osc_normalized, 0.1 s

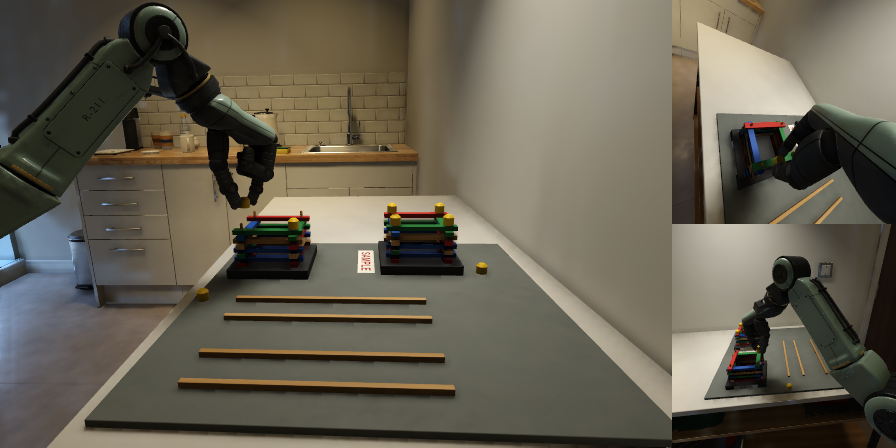R 469 312 150, 0 -1 -100, 76 65 0, 3, tips 19 41 149, 22 72 149, 8 54 76, -14 52 68. Base. Camera 605 -366 284, 2 96 -26, 100 -3 -2

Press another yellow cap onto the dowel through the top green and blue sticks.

[-0.005, 0.001, -0.026, 0.000, 0.000, 0.000, 1.00, 0.000, 0.000, 0.000, 0.000, 0.000, 0.000, 0.000, 0.000, 0.000, 0.000, 0.000, 0.000, 0.000, 0.000, 0.000]
